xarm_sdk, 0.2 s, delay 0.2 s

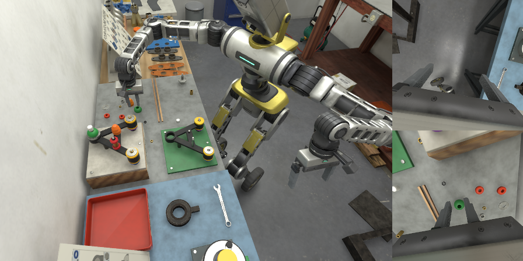R 474 -322 97, 0 0 -100, 84 -54 0, 30. L 303 434 208, 13 22 -97, 87 -50 0, 110. Base. Camera 793 411 836, -45 -44 -78, -73 68 3
right.set_servo_cartesian([474.0, -321.8, 97.2, 180.0, -0.2, 57.3])
right.set_gripper_position(229)
left.set_servo_cartesian([302.8, 434.0, 208.1, 180.0, -14.8, 60.0])
left.set_gripper_position(850)
base.move(0.0, 0.0, 0.0)

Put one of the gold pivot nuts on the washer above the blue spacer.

right.set_servo_cartesian([492.8, -413.3, 74.3, 180.1, 0.2, 63.3])
left.set_servo_cartesian([302.8, 434.0, 208.0, 180.0, -14.8, 60.0])
base.move(-0.2, 0.0, 0.0)
